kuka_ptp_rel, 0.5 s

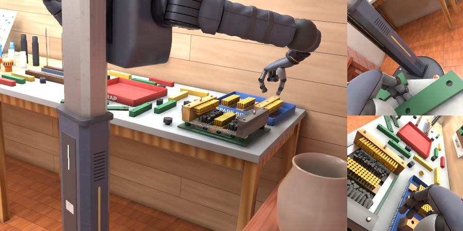R joints 77 41 -89 69 121 -72 -84, 567 -203 152, 0 0 -100, -21 98 0, 38, tips 15 21 124, 24 73 125, 6 74 126, -10 40 66, -21 39 60. L joints 56 95 -111 107 114 -58 -137, 160 435 14, 0 0 -100, 61 79 0, 29, tips 15 -25 124, 24 -68 125, 7 -69 125, -10 -42 56, -22 -42 51. Torso joints 739. Base. Camera -775 -1063 561, 66 68 -32, 73 -68 6

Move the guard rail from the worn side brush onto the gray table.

R: PTP_REL {A1 0.01, A2 0.02, A3 -0.01, A4 0.06, A5 -0.01, A6 0.02, A7 0.04}
R: GRIP(38.3)
L: GRIP(34.3)
L: SET_thumb({thumb_x -1.8, thumb_y 21.5, thumb_z 4.4})
L: SET_index({index_x 1.2, index_y -11.6, index_z 2.1})
L: SET_middle({middle_x 0.0, middle_y -12.1, middle_z 2.4})
